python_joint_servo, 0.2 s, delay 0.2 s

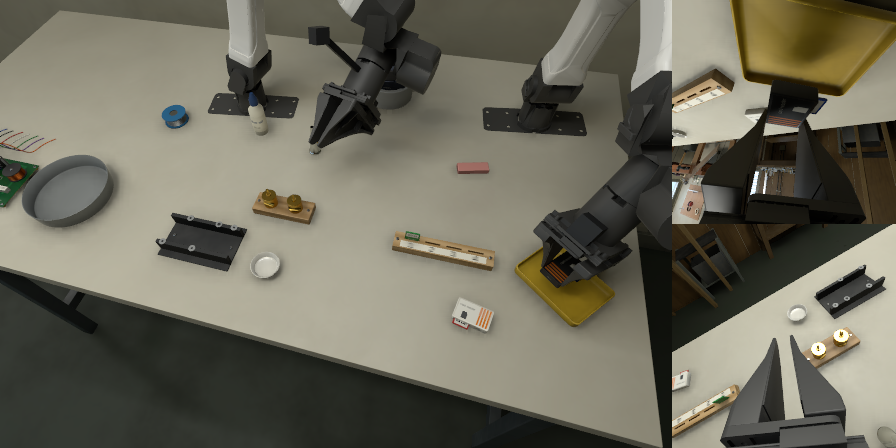R joints 71 13 110 68 151 -72, 314 -89 969, 80 -37 -47, -46 -88 -9, 14. L joints -2 13 104 43 67 -48, 443 276 867, 34 -39 -86, 76 65 1, 34. Camera 755 33 1420, -54 -13 -83, -15 99 -6
right.servo_j([1.232, 0.219, 1.912, 1.186, 2.644, -1.265])
right.gripper.move(0.014)
left.servo_j([-0.036, 0.223, 1.817, 0.742, 1.161, -0.831])
left.gripper.move(0.034)

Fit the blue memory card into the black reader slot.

left.servo_j([-0.048, 0.223, 1.834, 0.728, 1.160, -0.843])
left.gripper.move(0.024)
